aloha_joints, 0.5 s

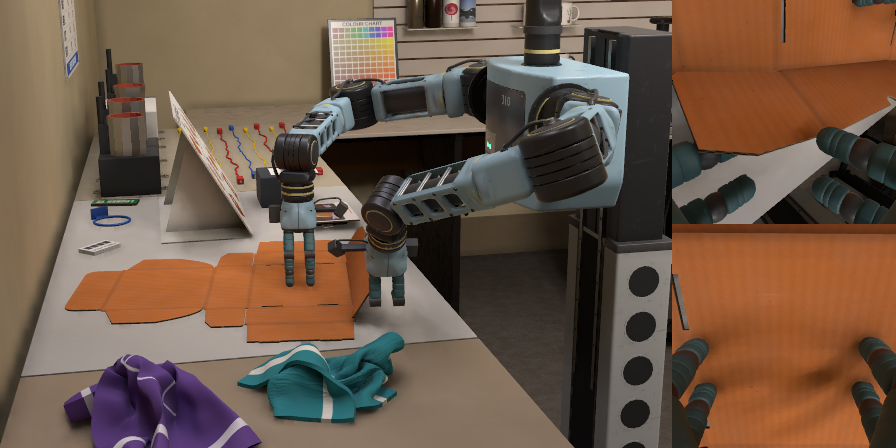R joints 81 35 -93 98 81 -83 -19, 464 -109 15, 0 0 -100, 12 99 0, 104, tips 19 -61 131, 19 60 131, -19 60 131, -19 -61 131. L joints 99 66 -119 125 -64 44 -58, 354 107 48, -9 -63 -77, -11 -77 63, 37, tips 19 27 111, 19 -26 111, -19 -26 111, -19 27 111. Torso joints 647. Base. Camera 693 1637 575, -16 -95 -26, -98 17 -2
[1.732, 1.151, -2.086, 2.178, -1.120, 0.763, -1.019, 0.33, 0.019, 0.027, 0.111, 0.019, -0.026, 0.111, -0.019, -0.026, 0.111, -0.019, 0.027, 0.111, 1.415, 0.610, -1.625, 1.719, 1.420, -1.446, -0.327, 0.94, 0.019, -0.061, 0.131, 0.019, 0.060, 0.131, -0.019, 0.060, 0.131, -0.019, -0.061, 0.131, 0.647, 0.000, 0.000, 0.000]

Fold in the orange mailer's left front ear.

[1.764, 0.883, -2.023, 1.925, -0.952, 0.786, -1.030, 0.33, 0.019, 0.026, 0.111, 0.019, -0.026, 0.111, -0.019, -0.026, 0.111, -0.019, 0.027, 0.111, 1.413, 0.612, -1.639, 1.718, 1.423, -1.430, -0.332, 0.93, 0.019, -0.059, 0.131, 0.019, 0.061, 0.132, -0.019, 0.060, 0.131, -0.019, -0.058, 0.132, 0.641, 0.000, 0.000, 0.000]
